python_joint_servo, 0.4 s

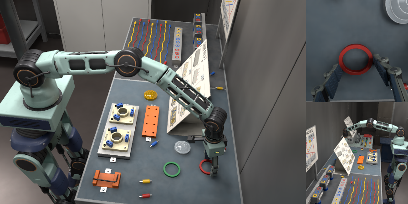R joints -2 73 -26 50 33 56 -37, 727 -96 24, 13 2 -99, -25 97 -1, 70. Torso joints 451. Base. Camera 506 -760 1001, -3 71 -70, 99 9 4
arm.servo_j([-0.028, 1.278, -0.447, 0.867, 0.568, 0.970, -0.652])
arm.gripper.move(0.070)
torso.move(0.451)
base.move(0.000, 0.000, 0.000)

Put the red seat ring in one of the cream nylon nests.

arm.servo_j([-0.029, 1.271, -0.448, 0.871, 0.566, 0.974, -0.652])
arm.gripper.move(0.053)
